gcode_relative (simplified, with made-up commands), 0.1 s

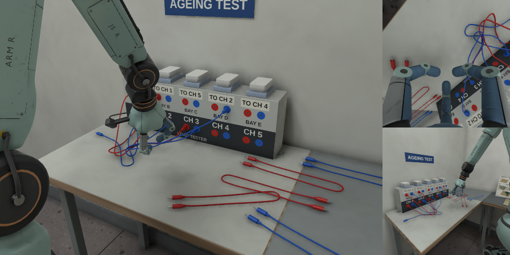R 381 98 133, 29 24 -93, 83 41 37, 26, tips 0 -21 132, 18 11 132, -18 11 133. Base. Camera -153 -468 546, 71 56 -43, 61 -79 -3

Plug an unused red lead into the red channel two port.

G91 G1 X-11.0 Y-25.8 Z-9.1 A0.6 B3.8 C5.3 S27.0
